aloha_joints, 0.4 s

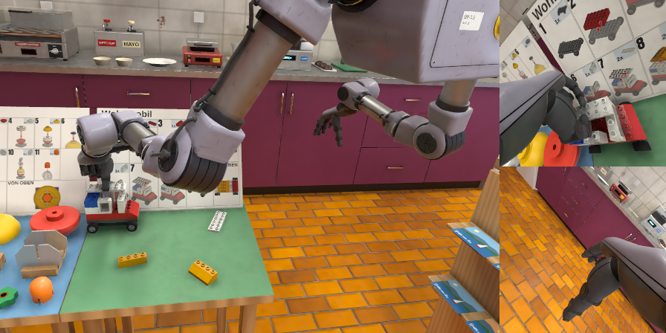R joints 1 9 101 8 -65 2, 491 -317 148, 0 0 -100, 100 0 0, 96, tips 15 -12 123, 26 105 124, 5 106 125, -16 106 122, -40 102 103. L joints 7 25 80 31 -52 -10, 515 445 104, 0 0 -100, -100 6 0, 8, tips 15 -28 109, 22 -58 110, 5 -44 64, -12 -42 57, -28 -40 52. Torso joints 563. Base. Camera -393 585 597, 76 -49 -43, -52 -85 7
[0.129, 0.440, 1.402, 0.537, -0.909, -0.174, 0.08, 0.015, -0.028, 0.109, 0.022, -0.058, 0.110, 0.005, -0.044, 0.064, -0.012, -0.042, 0.057, -0.028, -0.040, 0.052, 0.019, 0.149, 1.769, 0.133, -1.139, 0.032, 1.00, 0.015, -0.012, 0.123, 0.026, 0.105, 0.124, 0.005, 0.106, 0.125, -0.016, 0.106, 0.122, -0.040, 0.102, 0.103, 0.563, 0.000, 0.000, 0.000]

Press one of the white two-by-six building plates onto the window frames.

[0.134, 0.444, 1.380, 0.571, -0.895, -0.222, 0.00, 0.017, -0.035, 0.107, 0.021, -0.052, 0.107, 0.005, -0.044, 0.065, -0.012, -0.042, 0.057, -0.028, -0.039, 0.052, 0.018, 0.149, 1.769, 0.133, -1.139, 0.032, 1.00, 0.015, -0.012, 0.123, 0.026, 0.105, 0.124, 0.005, 0.106, 0.125, -0.016, 0.106, 0.122, -0.040, 0.102, 0.103, 0.563, 0.000, 0.000, 0.000]
